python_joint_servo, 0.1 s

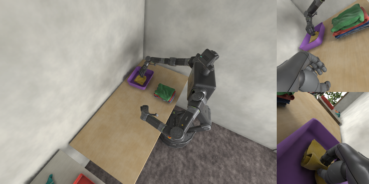R joints 50 30 -31 37 95 -75 -99, 574 -287 44, 17 21 -96, 19 95 24, 6, tips 16 40 124, 21 61 126, 4 60 126, -12 54 122, -27 55 109. L joints 55 66 -70 96 118 -52 -68, 420 251 122, 4 -17 -99, -21 96 -17, 24, tips 15 -27 125, 21 -66 125, 4 -67 125, -13 -67 121, -27 -69 109. Torso joints 347. Base. Camera 325 950 1383, 14 -58 -80, -97 -24 0
right.servo_j([0.871, 0.527, -0.549, 0.653, 1.664, -1.317, -1.733])
right.gripper.move(0.006)
right.move_thumb(0.016, 0.040, 0.124)
right.move_index(0.021, 0.061, 0.126)
right.move_middle(0.004, 0.060, 0.126)
right.move_ring(-0.012, 0.054, 0.122)
right.move_little(-0.027, 0.055, 0.109)
left.servo_j([0.955, 1.155, -1.230, 1.683, 2.063, -0.905, -1.192])
left.gripper.move(0.024)
left.move_thumb(0.015, -0.027, 0.125)
left.move_index(0.021, -0.066, 0.125)
left.move_middle(0.004, -0.067, 0.125)
left.move_ring(-0.013, -0.067, 0.121)
left.move_little(-0.027, -0.069, 0.109)
torso.move(0.347)
base.move(0.000, 0.000, 0.000)

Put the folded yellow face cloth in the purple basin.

right.servo_j([0.873, 0.524, -0.564, 0.656, 1.643, -1.306, -1.722])
right.gripper.move(0.000)
right.move_thumb(0.019, 0.069, 0.109)
right.move_index(0.020, 0.044, 0.119)
right.move_middle(0.005, 0.048, 0.121)
right.move_ring(-0.012, 0.053, 0.121)
